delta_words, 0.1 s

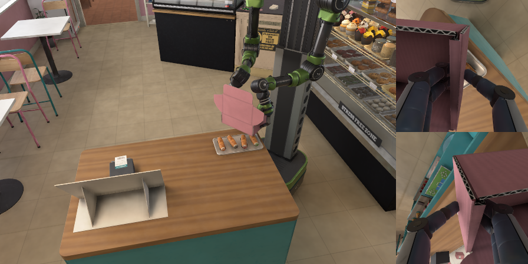R 147 1014 1475, -6 92 -39, 79 -19 -58, 3, tips 0 -11 144, 12 9 146, -12 9 146. L 307 1014 1335, -17 99 1, 74 14 -66, 3, tips 0 9 144, 12 -11 145, -12 -11 146. Base. Camera 1123, -3 62 79, 100 4 0

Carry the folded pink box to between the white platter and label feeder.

R right 0 close 3t500525486i500477488m500477488 L right 0 tipaway 0 close 3t500475485i500523488m500525486 B503455572
